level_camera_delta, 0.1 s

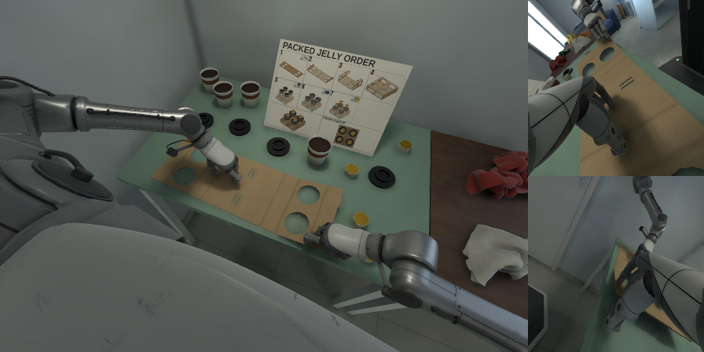R 150 646 181, -28 95 13, -86 -31 40, 30, tips 14 19 122, 17 83 124, 7 47 80, -11 43 71. L -129 660 420, 1 100 0, -90 1 43, 29, tips 15 -19 122, 16 -82 124, 7 -47 81, -11 -43 71. Base. Head 28 57. Camera 667, 0 84 54, 100 0 0

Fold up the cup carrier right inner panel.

R493508503499500498500t500500500i500500500m500500501r500500500 L500509500500499501505t500500501i497489503m500500499r500500499 B500500500
